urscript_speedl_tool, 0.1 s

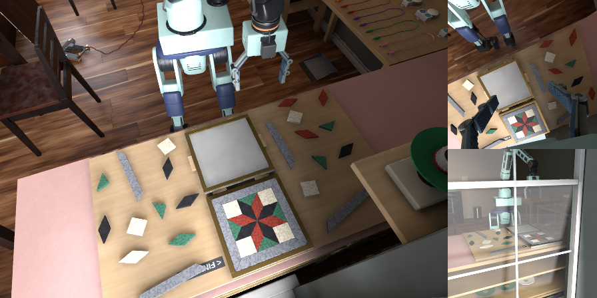R 79 578 566, 0 100 0, 98 0 18, 119. Base. Camera 870, -4 86 51, 100 4 0

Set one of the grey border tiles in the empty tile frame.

speedl(in_tool([-0.034, -0.205, 0.095, -0.01, -0.01, -0.11]), a=5)
rq_move(109)
set_base([0.000, 0.000, 0.00])
